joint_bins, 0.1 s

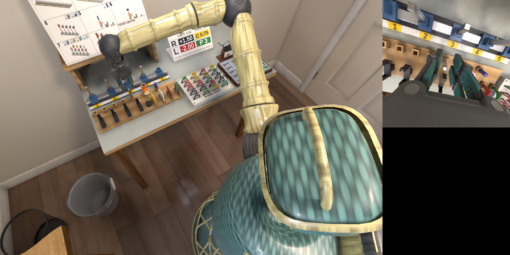R joints 144 56 40 106 108 80 -98, 708 -418 97, 10 -9 -99, -72 -70 -1, 25. Torso joints 407. Base. Camera 232 148 817, 14 -49 -86, -97 -26 -1

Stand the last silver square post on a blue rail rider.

128 129 127 129 127 127 128 58 128 128 128 128
